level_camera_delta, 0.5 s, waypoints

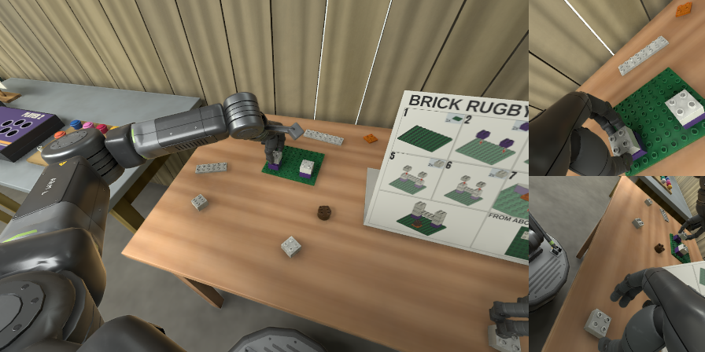R 366 439 30, 0 100 0, -89 0 46, 49, tips 15 15 124, 24 79 125, 6 79 125, -10 40 66, -21 39 59. L -6 447 459, 0 100 0, -39 0 -92, 27, tips 15 -25 124, 24 -67 125, 6 -66 125, -10 -43 56, -22 -42 51. Base. Camera 502, -6 76 65, 100 8 0

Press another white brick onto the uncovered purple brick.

R500500500500500500501t500500500i500500500m500500500r500500500l500500500 L498504502501504501485t501484495i499506499m500509497r500500500l500500500 B500500500
